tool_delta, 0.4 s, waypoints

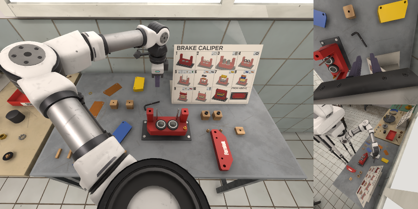R 3 452 490, 0 100 0, 0 0 100, 26. Base. Head -3 52. Camera 605, 0 79 62, 100 0 0

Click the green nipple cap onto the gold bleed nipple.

R516489608500500463500 B500500500
